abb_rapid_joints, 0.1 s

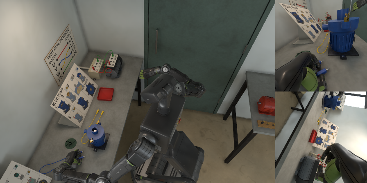R joints -42 40 51 131 89 -48 -102, 360 -423 965, 82 -31 -48, 35 94 0, 8, tips 17 31 106, 18 64 108, 7 43 74, -10 41 66, -22 39 59. L joints 34 41 -14 54 94 -91 -56, 469 337 801, -29 -42 -86, -64 76 -15, 11, tips 17 -29 106, 18 -65 108, 6 -43 75, -10 -40 66, -21 -39 60. Torso joints 407. Base. Camera -147 596 2220, 29 -53 -80, -90 -44 -3
T_ROB_R: MoveAbsJ [-42.0,39.6,51.4,130.6,89.3,-47.6,-101.6], vmax, fine, tool0;
T_ROB_R: g_MoveTo 7.7;
T_ROB_R: Set_thumb [16.9,30.6,106.0];
T_ROB_R: Set_index [17.6,63.6,107.8];
T_ROB_R: Set_middle [6.6,43.1,73.7];
T_ROB_R: Set_ring [-10.0,40.7,65.5];
T_ROB_R: Set_little [-21.6,38.7,59.5];
T_ROB_L: MoveAbsJ [33.5,40.7,-13.7,54.1,94.4,-91.1,-56.2], vmax, fine, tool0;
T_ROB_L: g_MoveTo 10.6;
T_ROB_L: Set_thumb [17.2,-28.5,106.1];
T_ROB_L: Set_index [17.5,-64.9,107.6];
T_ROB_L: Set_middle [6.0,-43.3,74.6];
T_ROB_L: Set_ring [-9.9,-40.1,66.1];
T_ROB_L: Set_little [-21.1,-38.8,59.8];
Set_torso [407.2];
Set_base [0.0,0.0,0.0];

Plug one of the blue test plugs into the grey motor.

T_ROB_R: MoveAbsJ [-42.0,39.7,51.4,130.6,89.2,-47.6,-101.6], vmax, fine, tool0;
T_ROB_R: g_MoveTo 8.0;
T_ROB_R: Set_thumb [17.0,31.0,105.9];
T_ROB_R: Set_index [17.4,63.5,107.8];
T_ROB_R: Set_middle [6.6,43.3,73.4];
T_ROB_R: Set_ring [-10.0,40.7,64.7];
T_ROB_R: Set_little [-21.4,38.6,59.6];
T_ROB_L: MoveAbsJ [33.6,40.7,-13.8,53.9,94.3,-91.2,-56.0], vmax, fine, tool0;
T_ROB_L: Set_thumb [17.1,-28.4,106.2];
T_ROB_L: Set_index [17.6,-64.8,108.1];
T_ROB_L: Set_middle [6.0,-43.4,74.6];
T_ROB_L: Set_ring [-9.9,-40.6,65.9];
T_ROB_L: Set_little [-21.7,-39.0,59.3];
Set_base [0.1,0.0,0.0];
